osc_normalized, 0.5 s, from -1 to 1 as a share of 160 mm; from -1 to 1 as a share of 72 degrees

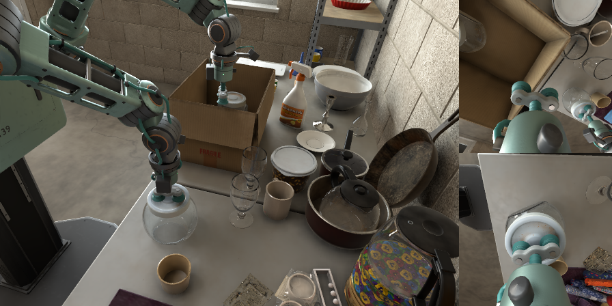R 524 -23 867, 0 0 -100, 96 27 0, 0. L 573 269 1009, 2 -1 -100, 30 -95 2, 40. Camera 776 -494 1411, -17 78 -61, 96 26 6

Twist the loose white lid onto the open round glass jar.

[-0.040, -0.107, 0.338, 0.018, -0.061, -0.081, -1.00, -0.166, -0.481, -0.098, -0.182, -0.140, 0.449, -1.00]
